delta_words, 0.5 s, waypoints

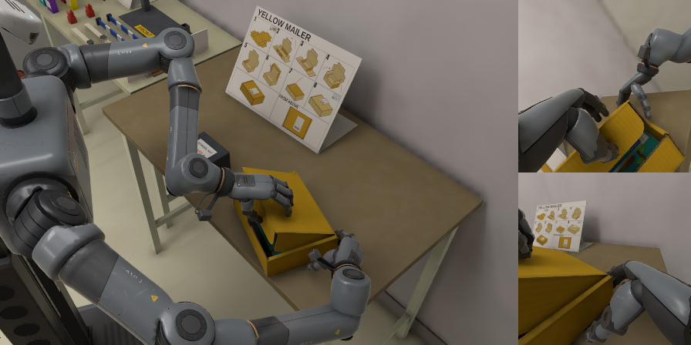R 158 974 675, -41 77 49, 68 -9 73, 84, tips 17 -3 124, 28 97 124, 6 97 125, -17 96 121. L 31 877 714, 39 92 4, -91 39 -11, 52, tips 16 -11 123, 27 -80 125, 6 -80 124, -16 -80 121. Base. Camera 1833, 0 72 69, 100 0 0

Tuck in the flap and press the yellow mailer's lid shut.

R right 0 tipaway 0 close 2t500500500i500495501m500500500r500500500 L left 1 down 29 tipaway 1 tipright 9 close 15t502494500i500500500r500500500 B500500500
